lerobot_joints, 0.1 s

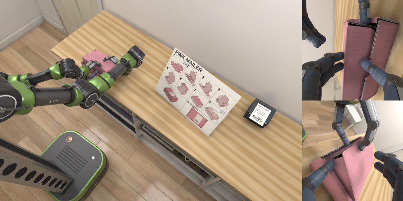R joints 4 31 56 21 -113 -83, 574 -101 118, -19 87 -45, 41 49 77, 77, tips 0 -44 146, 12 50 147, -12 50 147. L joints -41 3 97 -13 -86 42, 539 -39 106, 86 3 -51, -51 -2 -86, 31, tips 0 25 146, 12 -23 147, -12 -24 147. Torso joints 728. Base. Camera 104 -732 1117, 38 27 -88, 57 -82 0
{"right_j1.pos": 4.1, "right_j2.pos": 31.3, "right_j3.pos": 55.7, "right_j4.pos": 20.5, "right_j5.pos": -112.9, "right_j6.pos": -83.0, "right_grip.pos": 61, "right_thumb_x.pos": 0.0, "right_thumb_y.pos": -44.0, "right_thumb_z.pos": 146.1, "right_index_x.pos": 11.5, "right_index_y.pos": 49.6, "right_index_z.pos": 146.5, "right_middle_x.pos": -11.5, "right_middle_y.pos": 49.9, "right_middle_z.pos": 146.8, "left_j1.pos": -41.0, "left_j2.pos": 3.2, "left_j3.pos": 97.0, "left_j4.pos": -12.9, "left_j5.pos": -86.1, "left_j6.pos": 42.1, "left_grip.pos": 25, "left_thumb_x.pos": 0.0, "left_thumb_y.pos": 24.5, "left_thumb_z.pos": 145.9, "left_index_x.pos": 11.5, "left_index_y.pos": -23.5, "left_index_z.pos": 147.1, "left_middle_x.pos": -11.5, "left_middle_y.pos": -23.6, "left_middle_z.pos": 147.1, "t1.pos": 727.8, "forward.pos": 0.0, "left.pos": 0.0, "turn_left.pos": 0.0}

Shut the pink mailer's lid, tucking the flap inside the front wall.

{"right_j1.pos": 4.3, "right_j2.pos": 31.0, "right_j3.pos": 54.9, "right_j4.pos": 20.3, "right_j5.pos": -111.9, "right_j6.pos": -83.5, "right_grip.pos": 87, "right_thumb_x.pos": 0.0, "right_thumb_y.pos": -77.0, "right_thumb_z.pos": 139.1, "right_index_x.pos": 11.5, "right_index_y.pos": 49.7, "right_index_z.pos": 146.8, "right_middle_x.pos": -11.5, "right_middle_y.pos": 50.2, "right_middle_z.pos": 146.8, "left_j1.pos": -41.0, "left_j2.pos": 3.3, "left_j3.pos": 96.8, "left_j4.pos": -13.0, "left_j5.pos": -86.1, "left_j6.pos": 42.0, "left_grip.pos": 13, "left_thumb_x.pos": 0.0, "left_thumb_y.pos": 21.5, "left_thumb_z.pos": 145.5, "left_index_x.pos": 11.5, "left_index_y.pos": -18.6, "left_index_z.pos": 145.1, "left_middle_x.pos": -11.5, "left_middle_y.pos": -17.7, "left_middle_z.pos": 145.1, "t1.pos": 726.8, "forward.pos": -0.2, "left.pos": -0.1, "turn_left.pos": 0.0}
